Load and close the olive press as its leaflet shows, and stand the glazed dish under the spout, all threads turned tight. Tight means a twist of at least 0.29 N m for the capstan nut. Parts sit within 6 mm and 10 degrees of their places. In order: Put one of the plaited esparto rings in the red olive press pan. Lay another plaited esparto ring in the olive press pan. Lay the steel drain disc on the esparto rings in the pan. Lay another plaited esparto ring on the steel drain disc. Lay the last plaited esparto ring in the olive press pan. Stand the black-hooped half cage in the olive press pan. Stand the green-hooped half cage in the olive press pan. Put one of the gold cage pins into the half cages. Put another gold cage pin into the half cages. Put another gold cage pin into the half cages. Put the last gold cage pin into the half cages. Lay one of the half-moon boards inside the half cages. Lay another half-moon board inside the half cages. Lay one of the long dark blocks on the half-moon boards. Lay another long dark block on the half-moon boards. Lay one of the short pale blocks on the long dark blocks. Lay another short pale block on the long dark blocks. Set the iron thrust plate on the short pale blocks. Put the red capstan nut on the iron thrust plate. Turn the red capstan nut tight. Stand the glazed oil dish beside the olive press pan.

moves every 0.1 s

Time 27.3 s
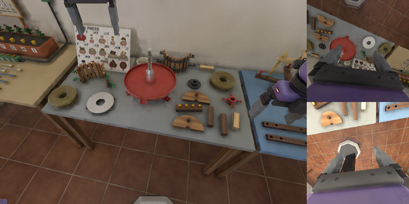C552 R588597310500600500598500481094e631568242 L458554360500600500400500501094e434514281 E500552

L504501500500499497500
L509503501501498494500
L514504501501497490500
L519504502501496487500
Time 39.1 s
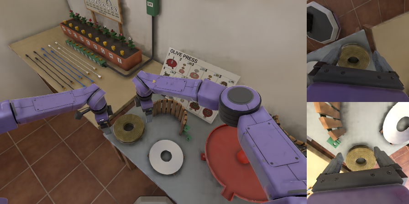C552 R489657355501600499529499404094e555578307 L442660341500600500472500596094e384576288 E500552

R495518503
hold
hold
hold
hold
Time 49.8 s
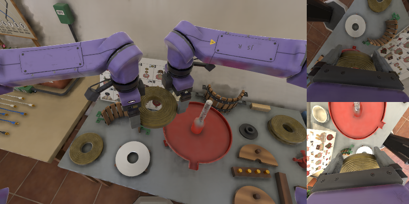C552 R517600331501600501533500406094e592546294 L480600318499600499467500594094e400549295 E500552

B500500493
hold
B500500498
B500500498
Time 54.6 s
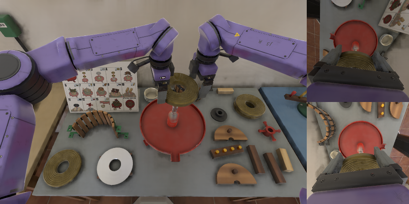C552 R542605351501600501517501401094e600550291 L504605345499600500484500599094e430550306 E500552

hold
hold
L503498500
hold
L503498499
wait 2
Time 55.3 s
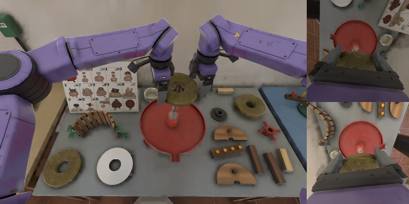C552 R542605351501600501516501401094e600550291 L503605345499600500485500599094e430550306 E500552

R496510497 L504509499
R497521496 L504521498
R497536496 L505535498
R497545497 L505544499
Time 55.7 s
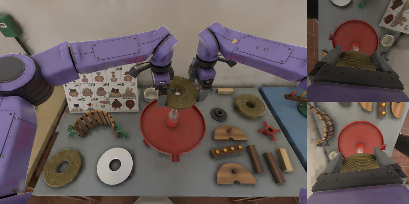C552 R542611351501600501516501401094e601553291 L504611345499600500485500599094e429553307 E500552

R496555498 L504554499
R495561498 L503560500
R495561498 L503561500
R495557497 L503557500
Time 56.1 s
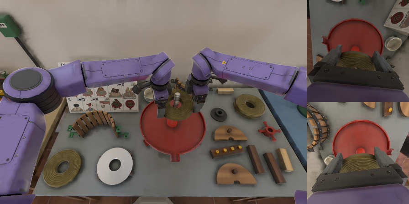C552 R542632351501600501516501401094e601562293 L504632345499600500485500599094e429564309 E500552

R496547497 L504547499
R496538497 L504538499
R496533497 L504533499
R495534498 L503533500
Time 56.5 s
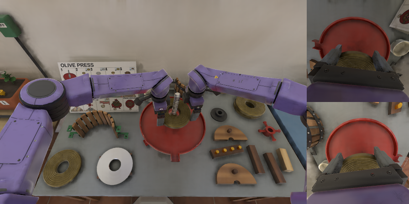C552 R542648351501600501516501401094e600569295 L504647345499600500485500599094e431573309 E500552

R495538498 L503538500
R495541499 L504541501
R495536498 L504536500
R495528498 L504527500
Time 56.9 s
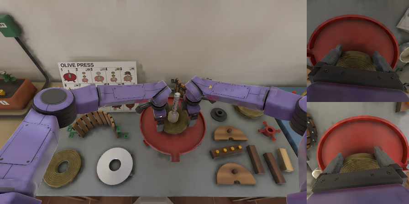C552 R542662351501600501516500401094e598575296 L504661345499600499485500599094e433580309 E500552

R495519498 L504518500
R495514497 L504513500
R495508498 L504508500
hold
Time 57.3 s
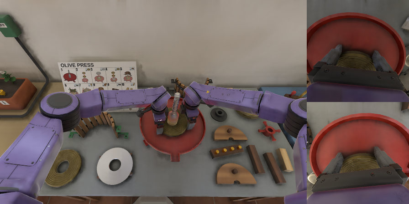C552 R542667351501600501516501401094e597578297 L504667345499600500485500599094e434584308 E500552

R495500498
hold
hold
R501500499 L497498499
R507499500 L492497498
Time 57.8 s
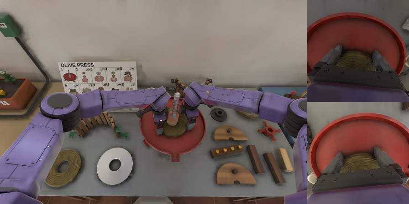C552 R542668351501600501516501401094e597578297 L504668345499600500485500599094e434584308 E500552

R512492501 L487490498
R513484501 L485483497
R514473497500497500500 L481473495500504500500
R515465492500491500500 L475468492500510500500
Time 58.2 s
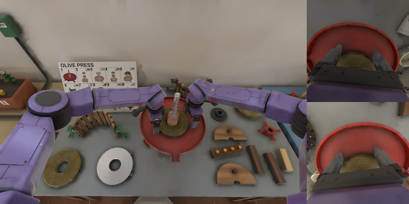C552 R546663351500600501517501401094e600576295 L499662344500600501485499599094e427581308 E500552

R521457483500483500500 L464463488500518500500
R525453475499476500500 L454462484500524500500
R528450470499472500500 L448462482499528501500
R528449469499471499500 L446462481499529501500
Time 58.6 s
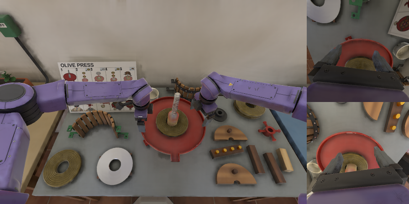C552 R554647344499600501541501409094e611567286 L484649339501600502511498599094e411571305 E500552

R528449469500471499500 L446461481499529501500
R529450469500470499500 L446461481499529501500
R529450468499470500500 L446461481499529501500
R529450468499470500500 L447462481499529501500
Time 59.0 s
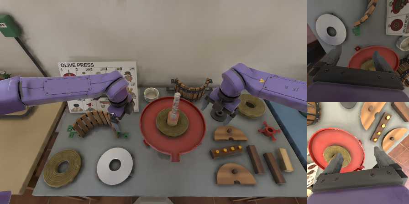C552 R564629333500600501571501429094e621560271 L465636333501600501545499589094e393561294 E500552

R528449469499471499500 L446462481499529501500
R528450469499471499500 L446462481499529501500
R528451470499471499500 L446462482499529501500
R526455472499473499500 L446462482499529501500
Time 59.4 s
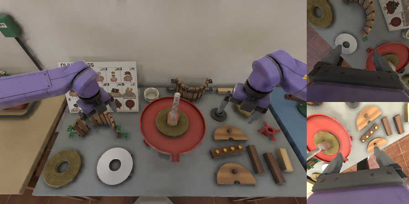C552 R574611322499600501591501459094e627560256 L446622327501600501573499568094e378556278 E500552

R522463477499478499500 L447461481499529501500
R516472483499484499500 L447462481499529501500
R509484490499491500500 L448463482499529501500
L451466484499527501500
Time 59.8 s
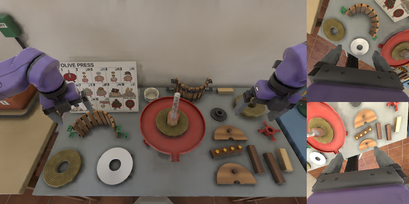C552 R580600315499600501598501480094e630562248 L428608321501600501592499538094e368558261 E500552

R501499500499499500500 L460472487499522501500
R500500501 L470479490499516501500
L483488494499509501500
hold
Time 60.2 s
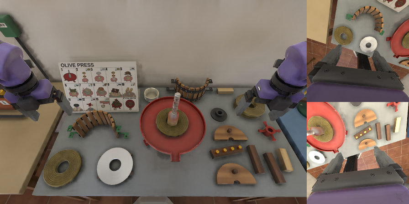C552 R581600315499600501598501481094e630562248 L416600317501600501599499517094e365562252 E500552

hold
hold
hold
B500500506
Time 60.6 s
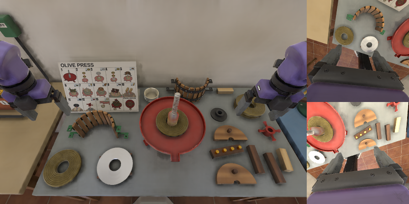C552 R581600315499600500598501481094e630562248 L416600317500600500599500516094e365562251 E500552

B500500517
B500500532
L498500499 B500500544
R498500500 B499500555
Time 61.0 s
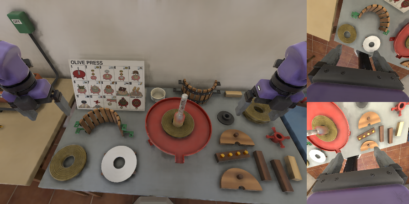C552 R580600315499600500598501481094e629562248 L415600317500600500599500516094e365562251 E500552

L498500499 B499500565
R498500500 B499500573
R499499500 L499500499 B500500578
R499499501500499499500 B500500581
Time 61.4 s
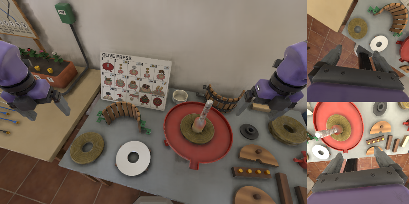C552 R580600315499600500598501481094e630562249 L415600316500600500599500516094e365562251 E500552

B500500582
R500500500 B499500581
B499500577
B499500572
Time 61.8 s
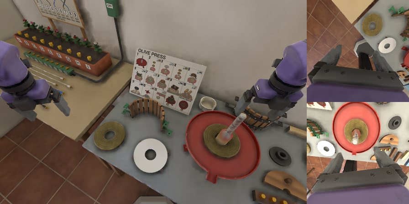C552 R580600315500600500598500482094e630561249 L415600316500600500599500516094e365562251 E500552

B500500564
B500500555
B500500543
R501500500 L501500501 B500500531
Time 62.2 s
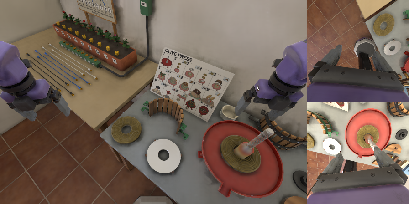C552 R580600315500600500598500482094e630561249 L415600316500600500599499516094e365562251 E500552

L502499500 B500500517
R502500499500501501500
R502500499
hold
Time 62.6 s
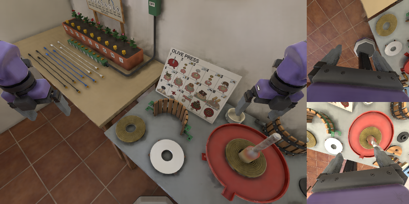C552 R581600315500600500598500481094e630562249 L416600317500600500599500516094e365562251 E500552

hold
hold
R491505503500503500500 L503508503500494500500
R482511507500506500500 L508516507500487500500
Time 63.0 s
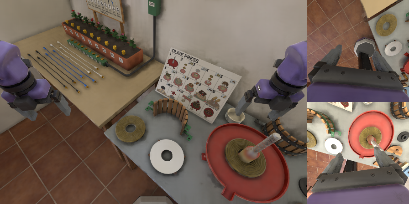C552 R580600315499600500598501480094e630562249 L416600317500600501598500518094e365562252 E500552

R470520513500510500500 L514528513500478500500
R461526518500513500500 L517536517500471500500
R453530521500516500500 L520544520500465499500
R449532522500517501500 L521547521500463499500
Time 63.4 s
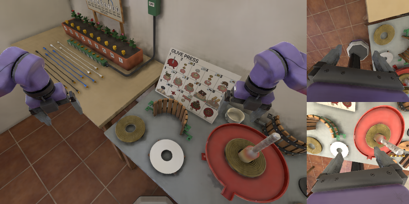C552 R568608321500600500594500466094e625556260 L421612322500600500588500548094e367560258 E500552

R447533522500518501500 L523548521500462499500
R447534521501518501500 L523547521501462500500
R448534521501518501500 L523547521501462500500
R448533522501518501500 L523547521501462500500
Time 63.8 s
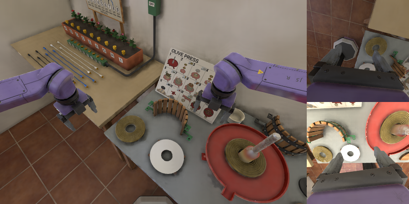C552 R549620328500600500584500447094e615553277 L429629329500600500557501582094e372559270 E500552

R448533522501518501500 L523547521501462499500
R447533522501518501500 L523547521501462499500
R447534522501518501500 L522547521501461499500
R448533523501518501500 L522547521501462500500
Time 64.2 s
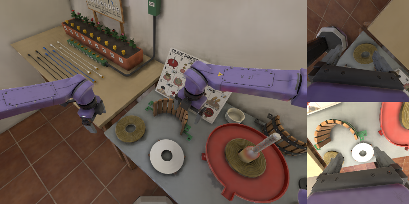C552 R531632336500600500571500429094e600557293 L438646336500600500513500599094e380564282 E500552

R448533523501518501500 L521547519501465500500
R448533522501518500500 L518545516501471500500
R448533522501518500500 L512539511501480499500
R447533522501517500500 L506531506501489499500
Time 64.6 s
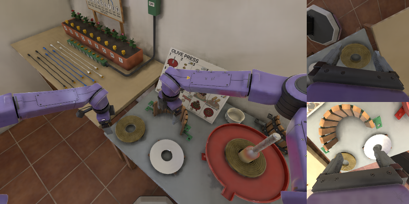C552 R513644344500600500553499415094e582565303 L444661342500600500476500597094e387571291 E500552

R447533522501517501500 L501519502
R448533521501517501500
R454534519501516501500
R461534516501514501500
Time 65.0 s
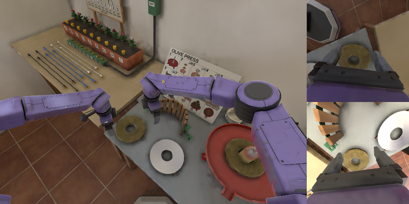C552 R495656352500600499535499406094e562575308 L445666343500600500473500596094e389574292 E500552

R475531511501509501500
R486526506501505500500
R496517503
hold
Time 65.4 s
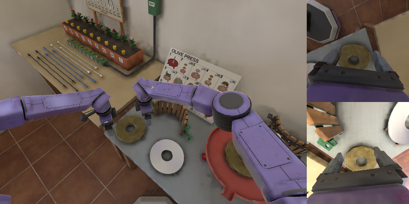C552 R488665355500600499527499404094e551583307 L445666343500600500473500596094e389574292 E500552

hold
hold
hold
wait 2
R500509499 L501509500
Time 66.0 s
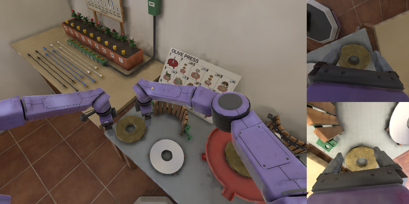C552 R488666355500600500527500404094e551583307 L445666343500600500473500596094e389574292 E500552

R500519498 L501518499
R499529498 L501528499
R499531499 L500530498
R499527499 L501527499
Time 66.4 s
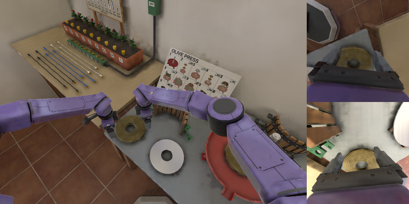C552 R488674355500600500527500404094e548588305 L445674343500600500473500596094e390578293 E500552

R500522498 L501522499500500500500
R500517499 L501518500
R500517499 L501516500
R499516500 L501516500
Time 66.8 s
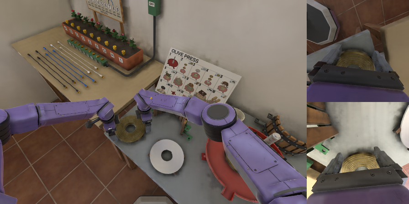C552 R488681354500600500527500404094e546593304 L445682342500600500473500596094e393582295 E500552

R498516500 L501515500
R496512499 L504512501
R493507498 L507507502
R491502497 L509503503
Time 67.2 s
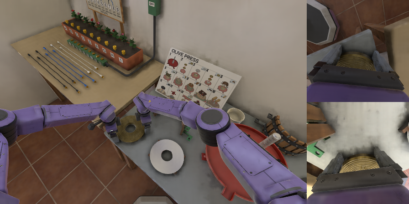C552 R487686354500600500527500404094e542596302 L446686343500600500473500596094e395584296 E500552

R491501497 L509501503
L508500502
L508500502
hold
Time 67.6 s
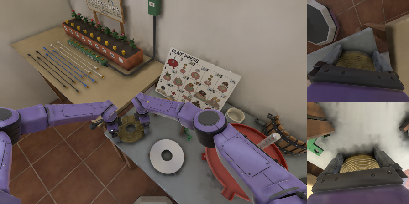C552 R486686354501600501528500404094e540596302 L447687343499600500473500596094e396585297 E500552

R493500497
hold
hold
R494491497 L506490501
R495481496 L507480500
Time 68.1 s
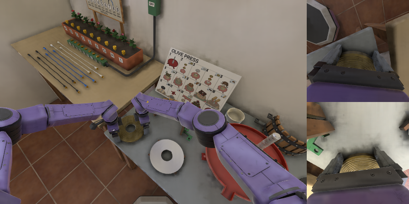C552 R486686354501600500527500404094e540596301 L448686343499600500473500596094e396584297 E500552

R499469494 L510467498
R503461490 L515460494
R510452486500500502500 L521452489501499499500
R514446483 L526446485e493477497
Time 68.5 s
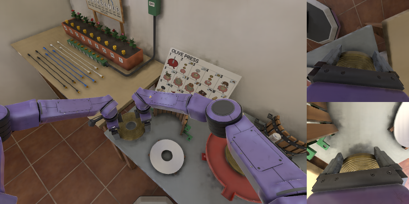C552 R488674352501600501528501404094e551587306 L450674341499600500473500596094e394578296 E500552

R517442481499500502500 L528441483500498498500e493476497
R518440480498500501500 L529440482
R518439480498500501500 L529439481500498498500
R518440480499500501500 L529440481
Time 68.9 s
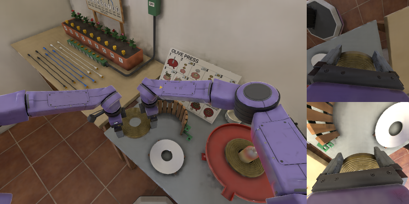C552 R496654346501600501530501405094e566573307 L458654335499600500471500596094e392569295 E500552

R518440480499500502500 L529440482
R518440481 L529440482500499498500
R518440480498500502500 L529439482500499498500
R518440480 L528439481
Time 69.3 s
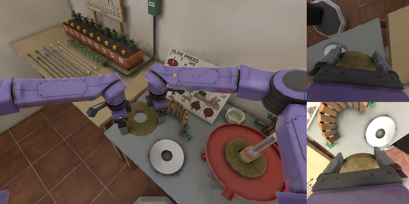C552 R504633340501600501532501405094e578561304 L467634328499600500469500595094e393560294 E500552

R518440480499500501500 L528440481501499498500
R518441480 L528440482501499498500
R518443482499500501500 L528443483
R516447483 L526446484500499498500
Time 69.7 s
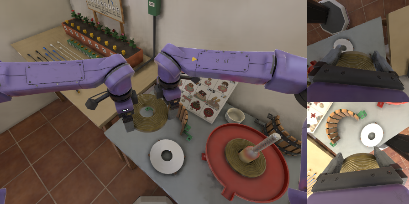C552 R512613334501600502533501406094e588550298 L475613322499600500468500595094e397550294 E500552

R512456485 L522456487
R508467488 L517467490
R502481492 L511480495
R498491496499501501500
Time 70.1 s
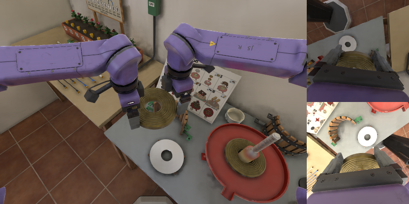C552 R517601330501600501534501406094e592544294 L480601317499600499468500595094e400544294 E500552

hold
R496499498
hold
hold
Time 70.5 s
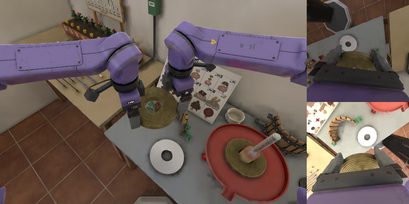C552 R517600330501600501534501406094e592544293 L480600317499600499468501595094e400544294 E500552

hold
B500500499
B500500497
B500500493
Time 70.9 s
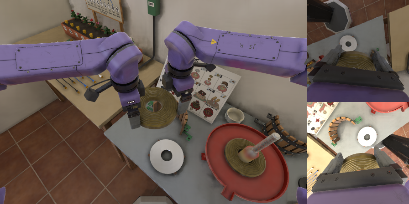C552 R517600330501600501534500406094e592544293 L480600317499600499468501595094e400544294 E500552

B500500490
B500500488
B500500486
B500500484
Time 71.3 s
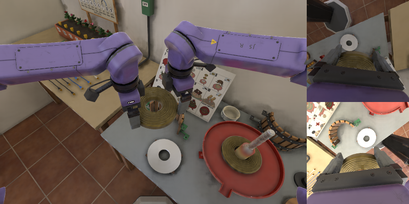C552 R517600330501600501534500406094e592544294 L480600317499600499468501595094e400544293 E500552

B500500483
B500500482
B500500482
B500500482
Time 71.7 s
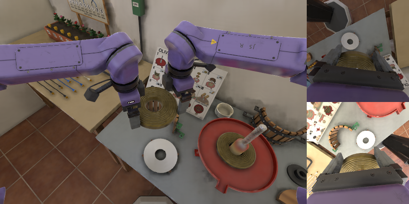C552 R517600330501600501534500406094e592544294 L480600317499600499468501595094e400544293 E500552

B500500483
B500500484
B500500486
B500500488
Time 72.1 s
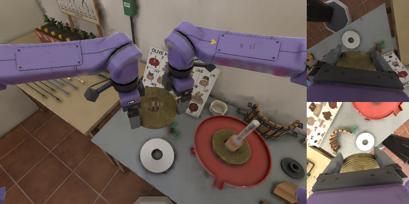C552 R517600330501600501534500406094e592544294 L480600317499600499468501595094e400544293 E500552

B500500490
B500500493
B500500495
hold
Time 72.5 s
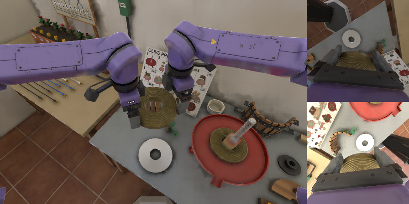C552 R517600330501600501534500406094e592544293 L480600317499600499468501595094e400544294 E500552

B500500498
B500500497
B500500493
B500500490
